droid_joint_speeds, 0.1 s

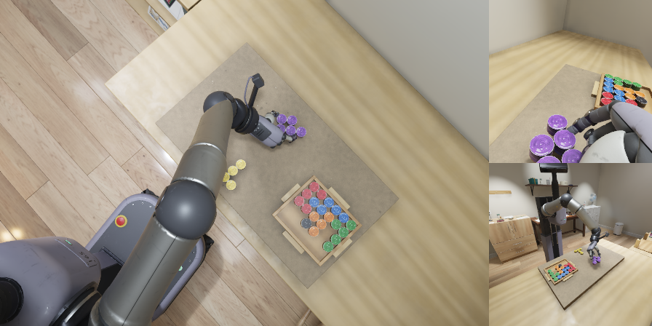R joints 116 -1 20 78 97 66 4, 611 -165 72, 57 -15 -81, -26 -97 0, 38, tips 13 5 105, 13 72 106, 5 37 55, -8 34 49. Torso joints 734. Base. Camera 381 -213 998, 11 8 -99, 61 -79 1

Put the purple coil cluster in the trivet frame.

[0.33, 0.20, -0.12, 0.63, 0.16, 0.20, 0.56, 0.72, 0.000, 0.000, 0.000, 0.000, 0.000, 0.000, 0.000, 0.000, 0.000, 0.000, 0.000, 0.000, 0.000, 0.000, 0.000, 0.00]
